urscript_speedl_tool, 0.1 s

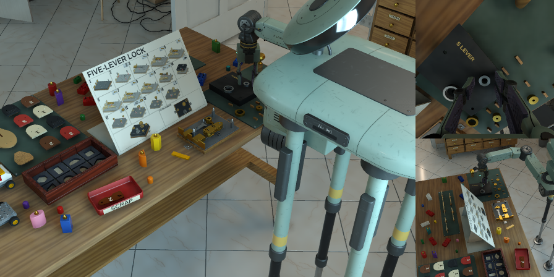R 149 1102 1738, 0 100 0, 100 0 4, 41. Base. Camera 1960, 0 63 78, 100 0 0

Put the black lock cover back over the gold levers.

speedl(in_tool([0.003, 0.000, 0.013, 0.00, 0.00, 0.00]), a=5)
rq_move(168)
set_base([0.000, 0.000, 0.00])
